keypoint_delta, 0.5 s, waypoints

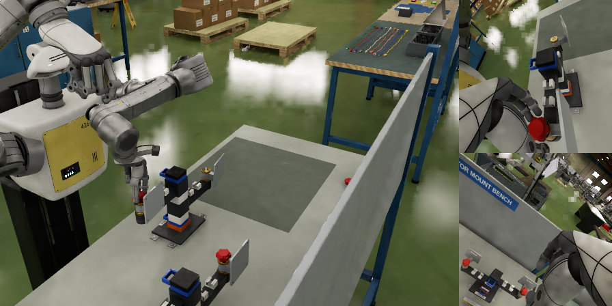R -247 315 749, 0 100 -1, 86 0 -51, 22, tips 15 24 122, 17 78 123, 7 47 80, -11 43 71. L -245 706 992, 1 98 -22, 2 -22 -98, 43, tips 14 -20 134, 26 -80 135, 6 -79 135, -11 -46 61. Base. Camera 940, 1 50 87, 100 -1 0

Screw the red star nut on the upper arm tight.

R500500500504500498496500503t500500500i500500500m500500500r500500499 L471502493609489541503501488t500500500i500498500m500499500r500502509 B500500500
